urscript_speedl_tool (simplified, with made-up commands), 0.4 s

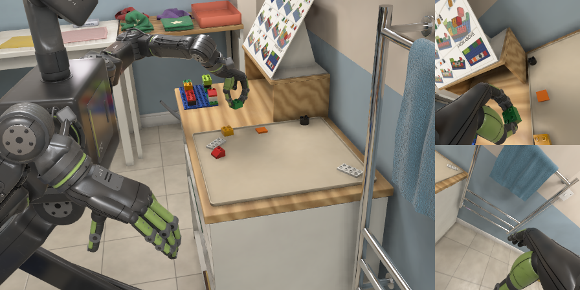R -152 436 536, 0 100 0, 100 0 0, 96, tips 15 -12 123, 21 106 124, 4 106 125, -13 107 122, -28 104 102. L 22 582 1397, -1 100 1, -79 0 -61, 25, tips 15 -26 124, 23 -67 125, 8 -66 125, -10 -43 56, -22 -42 51. Base. Camera 679, -3 47 88, 100 6 0

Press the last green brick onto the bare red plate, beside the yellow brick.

right: speedl(in_tool([0.001, -0.002, -0.001, 0.00, 0.00, 0.00]), a=5)
right: rq_move(0)
right: set_thumb([0.000, 0.000, 0.000])
right: set_index([0.000, 0.000, 0.000])
right: set_middle([0.000, 0.000, 0.000])
right: set_ring([0.000, 0.000, 0.000])
right: set_little([0.000, 0.000, 0.000])
left: speedl(in_tool([-0.237, -0.008, 0.001, 0.01, 0.00, 0.45]), a=5)
left: rq_move(228)
left: set_thumb([0.000, 0.000, 0.000])
left: set_index([0.000, 0.000, 0.000])
left: set_middle([0.000, 0.000, 0.000])
left: set_ring([0.000, 0.000, 0.000])
left: set_little([0.000, 0.000, 0.000])
set_base([0.000, 0.000, 0.000])
